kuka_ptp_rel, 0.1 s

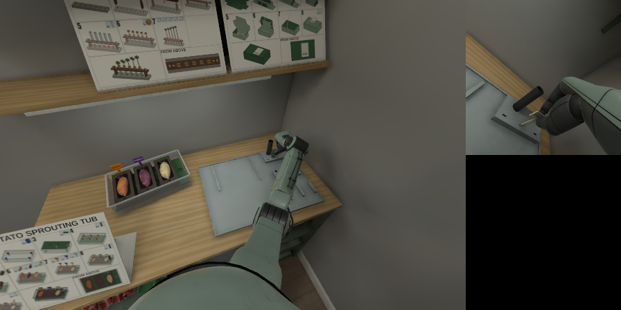R joints 42 42 60 25 -54 -45, 738 -474 109, 25 -24 -94, 96 -9 28, 0, tips 20 47 148, 22 64 150, 8 52 80, -13 49 72. Torso joints 676. Base. Camera 108 -22 798, 68 -19 -71, -27 -96 0

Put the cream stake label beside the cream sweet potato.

PTP_REL {A1 0.03, A2 0.00, A3 0.80, A4 -0.21, A5 -0.75, A6 0.37}
SET_middle({middle_x 0.0, middle_y 0.5, middle_z -1.5})
SET_ring({ring_x 0.0, ring_y 0.7, ring_z -1.5})
